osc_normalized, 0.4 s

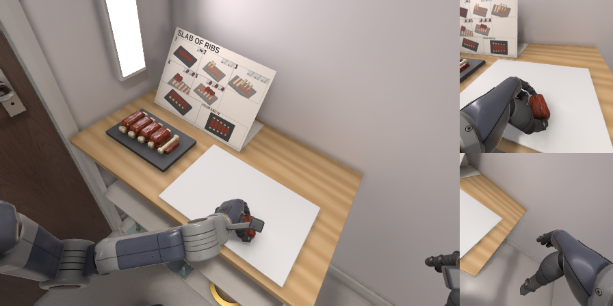R 445 -390 261, 0 0 -100, 100 0 0, 96, tips 15 -12 123, 21 106 124, 4 106 125, -13 107 122, -28 104 102. L 474 -65 34, 29 -45 -85, -84 -54 0, 36, tips 15 -11 124, 15 -82 126, 7 -43 65, -10 -40 58, -21 -40 53. Base. Camera 155 -128 669, 59 29 -75, 56 -82 12

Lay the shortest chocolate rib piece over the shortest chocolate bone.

[0.000, 0.000, 0.000, 0.000, 0.000, 0.000, -1.00, 0.000, 0.000, 0.000, 0.000, 0.000, 0.000, 0.000, 0.000, 0.000, 0.000, 0.000, 0.000, 0.000, 0.000, 0.000, 0.072, 0.324, 0.267, 0.004, 0.004, -0.115, 0.55, 0.000, 0.000, 0.000, 0.000, 0.000, 0.000, 0.000, -0.007, -0.009, -0.006, -0.005, -0.002, 0.000, 0.000, 0.000, 0.000, 0.000, 0.000]
